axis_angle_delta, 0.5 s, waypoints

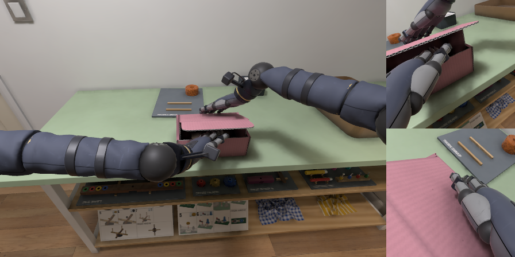R 662 -113 882, -30 23 -93, 88 45 -17, 30, tips 55 104 75, 27 143 97, 4 153 102, -18 145 97, -40 123 85. L 500 -90 873, 8 -53 -84, -94 23 -24, 29, tips 56 -104 74, 26 -143 97, 4 -153 102, -17 -145 97, -40 -123 85. Base. Head -3 36. Camera 137 -4 1268, 80 -4 -59, -5 -100 0

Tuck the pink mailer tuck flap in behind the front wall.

right position: -0.1 0.0 -0.1; rotation: -0.44 0.89 0.08 0.5; gripper: 2.9; thumb: 0.1 0.0 0.0; index: -0.1 -0.3 0.4; middle: 0.0 0.0 0.0; ring: 0.1 -0.1 0.1; little: 0.0 0.0 0.0
left position: -6.3 -0.3 0.5; rotation: 0.85 0.23 0.48 3.5; thumb: 0.0 0.0 0.0; index: 0.0 0.0 0.0; middle: 0.0 0.0 0.0; ring: -0.1 0.0 0.1; little: 0.0 0.1 0.1
base: 0.0 0.0 0.0
